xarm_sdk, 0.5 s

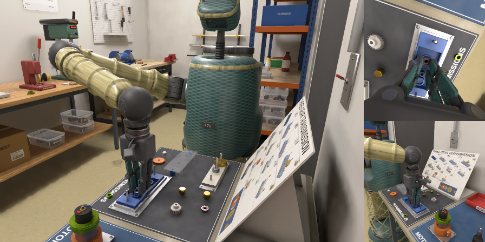R 694 -56 37, 1 0 -100, -3 -100 0, 18. Camera 1208 270 429, -88 -35 -32, -37 93 1
arm.set_servo_cartesian([693.6, -56.1, 37.1, -179.9, -0.5, -1.7])
arm.set_gripper_position(135)

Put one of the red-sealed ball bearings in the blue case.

arm.set_servo_cartesian([694.1, -56.6, 30.5, -179.6, -0.3, -1.7])
arm.set_gripper_position(212)
